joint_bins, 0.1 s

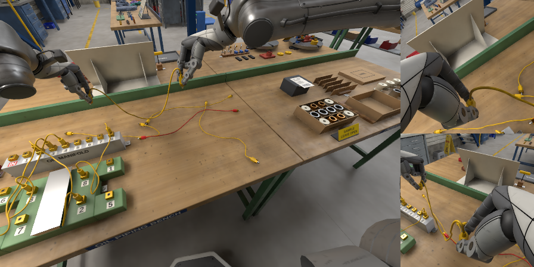R joints 108 69 -88 124 97 -35 66, 570 -26 319, -23 46 -86, 89 46 0, 1, tips 16 38 134, 17 62 137, 7 48 67, -11 47 59. L joints 84 85 -77 125 65 -61 78, 641 290 242, 6 -15 -99, -99 -9 -5, 2, tips 16 -37 135, 17 -62 136, 7 -49 68, -11 -47 60. Torso joints 687. Base. Head -9 46. Camera 135 -11 536, 69 -11 -72, -15 -99 0

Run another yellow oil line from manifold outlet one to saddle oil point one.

128 128 128 128 128 128 128 0 128 128 128 128 128 128 128 128 128 128 128 128 128 128 128 128 128 128 128 0 128 128 128 128 128 128 128 128 128 128 128 128 128 128 128 128 128 128
